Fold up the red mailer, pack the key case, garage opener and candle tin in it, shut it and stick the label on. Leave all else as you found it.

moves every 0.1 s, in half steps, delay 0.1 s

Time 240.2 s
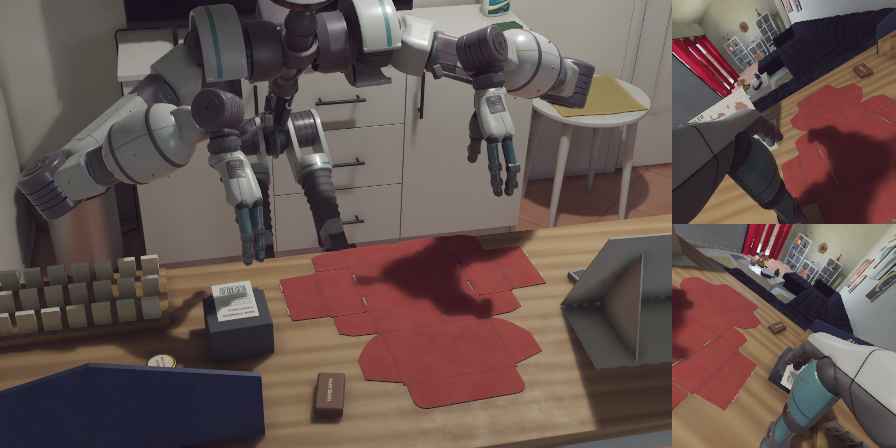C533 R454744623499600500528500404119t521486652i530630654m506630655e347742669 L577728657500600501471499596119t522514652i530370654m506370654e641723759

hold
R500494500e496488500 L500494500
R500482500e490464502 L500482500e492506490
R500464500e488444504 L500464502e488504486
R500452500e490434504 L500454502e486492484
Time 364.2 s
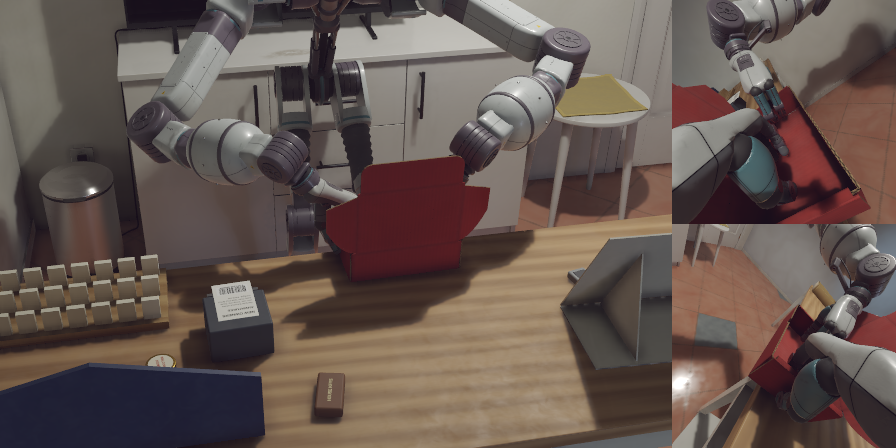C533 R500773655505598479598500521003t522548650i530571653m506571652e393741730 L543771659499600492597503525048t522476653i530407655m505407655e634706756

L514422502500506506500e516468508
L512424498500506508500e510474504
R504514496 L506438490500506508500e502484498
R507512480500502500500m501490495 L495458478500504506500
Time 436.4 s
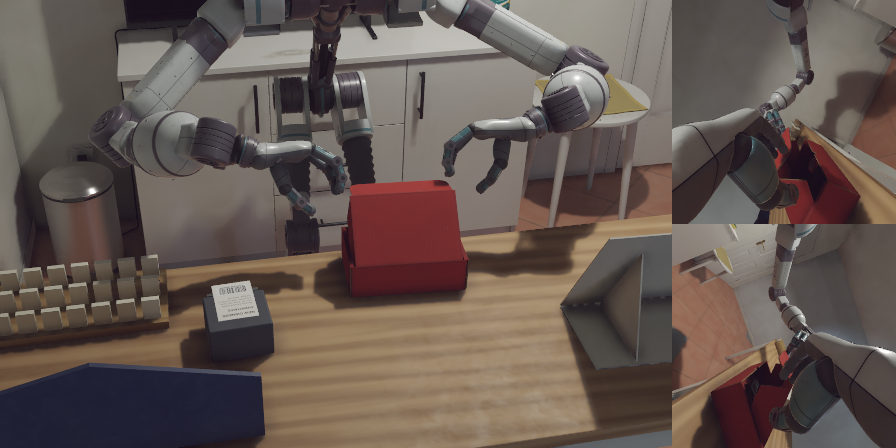C533 R490738649559572464576464554052t522521653i530592655m506595654e371743729 L569736667454575452588543483055t521479653i530405655m506402655e656728786

Lt500496500i500505500m500505500
R500500500500500500500 L500500500500500500500t500496500i500505500m500505500
R492492484506506504500 L500492500508490500500m500504500
R477478455514516514500 L500478502520474499500t501493499i500505499m500503499
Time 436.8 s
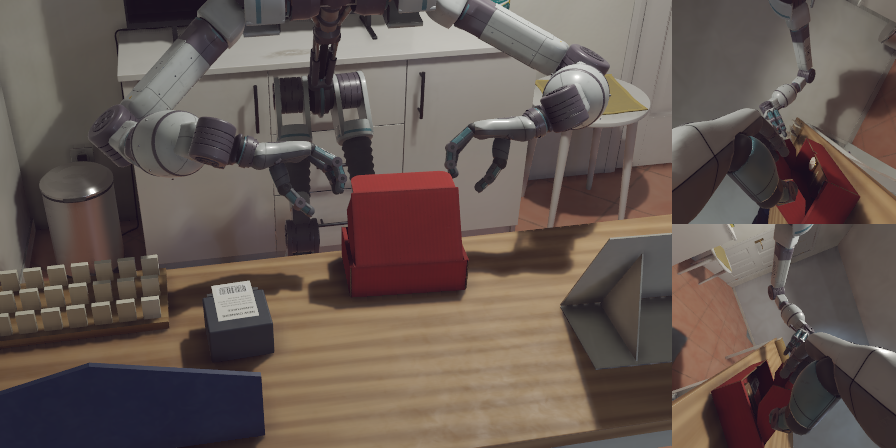C533 R490738649559573464577464553055t521520653i530595655m506596654e371742729 L569737667454575452589544485041t521473653i530413655m506411654e656727787

R478472435519524519500 L500468502530460499500t502480495i500514497m500507498
R494480430521526519500 L502462502536452499500t499500500i500499500m500500501
R524494433521524517500 L498462500538450499500t499506501m500498501
R556506436519522517500 L494464496538450501500m500497501
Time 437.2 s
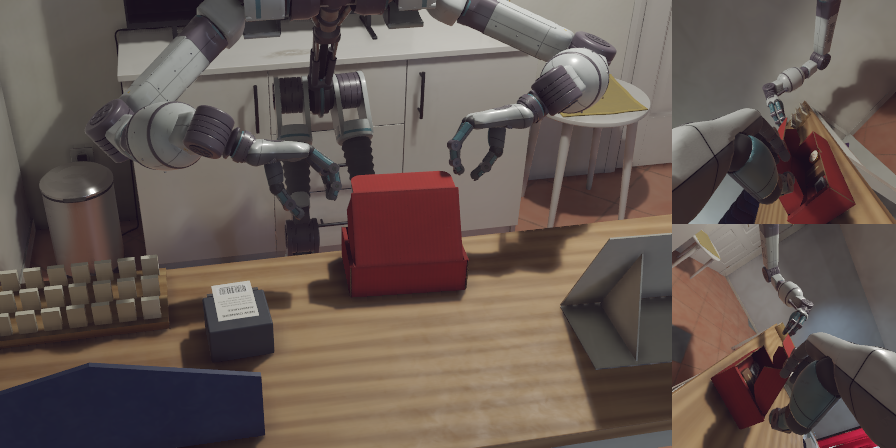C533 R486734637545583466587467537055t521520653i530595655m506596654e373735721 L569732668467584458589543516022t522461651i530421653m506416654e660718789

R580518438519522517500 L486470490538450501500t500504501
R596524437518522515500 L476476487538450499500
R606530439516522516500 L465480483538450499500
R612538447514520514500e602486435 L455484479538448499500
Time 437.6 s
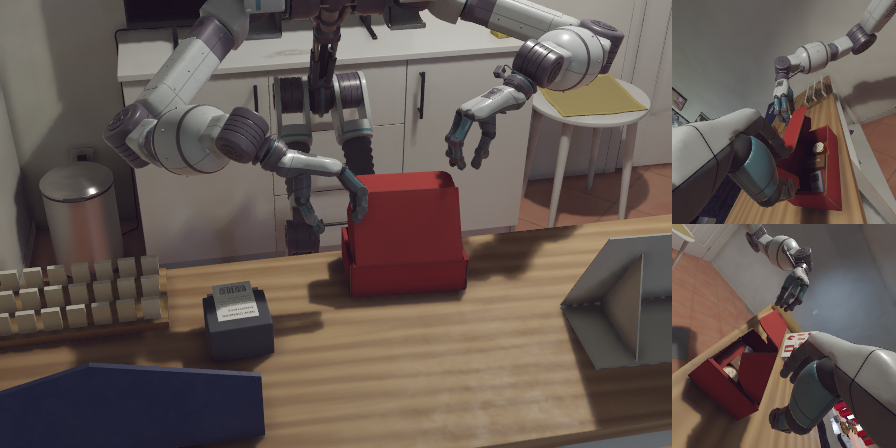C533 R503739622528592474596475515055t521520653i530595655m506596654e394731702 L566725666481595477573529562037t521471653i530414654m506413654e661709779

R615546459512516512500 L449488475538448499500
R611554471508512508500 L445488476538448499500
R601554481504508506500 L445490474540448499500e449486391
R584546488502506504500 L443490470540448499500e439484388
